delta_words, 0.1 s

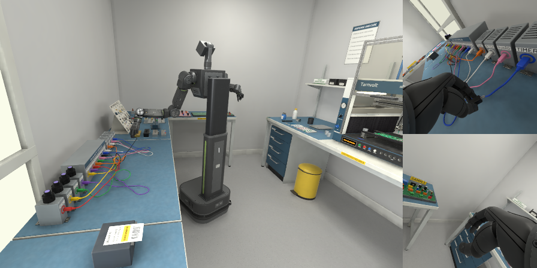R 445 290 2229, 9 95 29, 57 -29 77, 28, tips 13 19 104, 20 60 105, 5 60 105, -8 34 56, -18 32 50. L -531 516 1475, -9 100 1, 3 -1 100, 7, tips 12 -30 105, 20 -47 106, 6 -50 105, -9 -36 47, -18 -35 43. Base. Camera 1394, 1 31 95, 100 -4 0

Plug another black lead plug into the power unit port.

R left 4 down 1 away 5 tipaway 0 open 1t500500500i500500500m501501500l500500500 L left 3 down 1 away 4 tipaway 0 close 7t506477490i498512495m499510495r500500500l500500500 B534495520
